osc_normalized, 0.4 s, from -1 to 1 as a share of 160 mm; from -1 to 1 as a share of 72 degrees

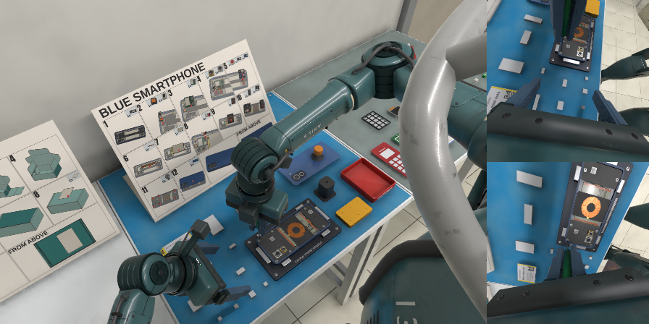R 405 -97 889, 0 0 -100, -98 -21 0, 12. L 402 8 866, -16 -62 -76, -97 25 0, 100. Base. Camera 151 191 1525, 46 -48 -75, -77 -64 -7

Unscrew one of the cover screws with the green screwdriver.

[0.004, 0.000, 0.001, 0.001, 0.002, -0.695, 1.00, 0.000, 0.000, 0.000, 0.000, 0.000, 0.000, -0.82, 0.000, 0.000, 0.000]
